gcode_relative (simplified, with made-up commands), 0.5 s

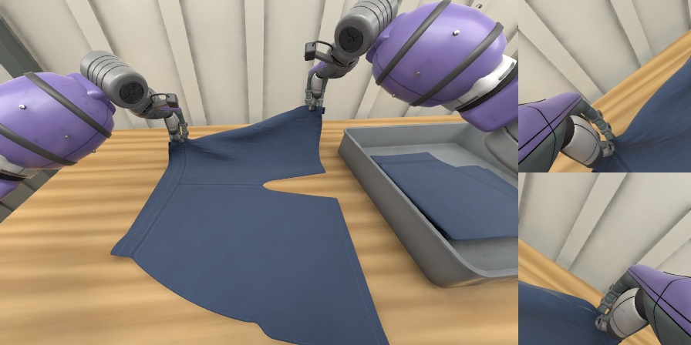R 675 -236 952, 10 -1 -99, 99 -10 10, 1, tips 17 42 123, 21 59 126, 4 57 125, -12 52 122. L 679 150 876, 6 -1 -100, -99 12 -6, 0, tips 19 -44 122, 25 -57 125, 4 -53 123, -12 -52 122. Base. Head -9 43. Camera 210 -12 1151, 72 -11 -68, -15 -99 0

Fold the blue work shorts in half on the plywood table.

T1 G91 G1 X-31.0 Y5.9 Z32.0 A-0.4 B-2.2 C-0.1 S0.0
T1 M100 (ring) 0.0 -0.9 0.0
T2 G91 G1 X-11.5 Y1.9 Z13.1 A-0.1 B-0.9 C0.5 S0.0
